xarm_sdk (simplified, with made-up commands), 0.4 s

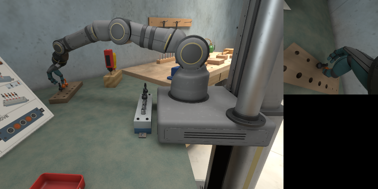R 709 -176 943, -2 -26 -97, 100 -8 0, 30, tips 13 19 104, 20 61 105, 5 61 105. Base. Camera 179 516 1167, 10 -91 -39, -99 -10 -4
arm.set_servo_cartesian([709.1, -176.1, 943.3, 179.8, 15.0, 85.6])
arm.set_gripper_position(315)
arm.move_thumb(12.7, 18.7, 104.0)
arm.move_index(20.2, 61.2, 105.2)
arm.move_middle(5.4, 61.0, 105.2)
base.move(0.0, 0.0, 0.0)

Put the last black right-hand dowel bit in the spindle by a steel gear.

arm.set_servo_cartesian([709.3, -176.1, 907.4, 179.7, 15.0, 85.6])
arm.set_gripper_position(313)
arm.move_thumb(12.6, 18.3, 104.4)
arm.move_index(20.2, 60.8, 105.2)
arm.move_middle(5.4, 60.6, 105.1)
base.move(0.2, -0.1, 0.0)
